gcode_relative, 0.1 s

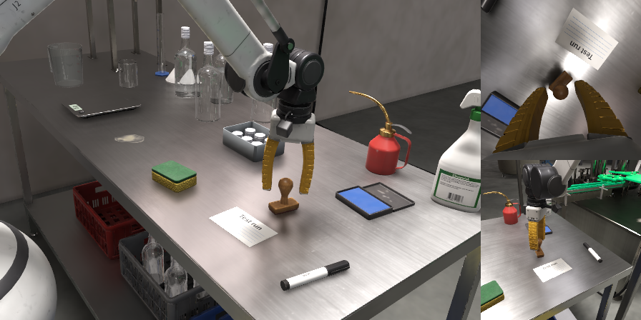R 461 -467 52, 0 1 -100, 0 100 1, 58. Camera -410 -465 522, 90 10 -43, 13 -99 4

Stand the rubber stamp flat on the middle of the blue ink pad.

G91 G1 X0.1 Y0.1 Z-1.1 A0.0 B0.0 C0.0 S55.4
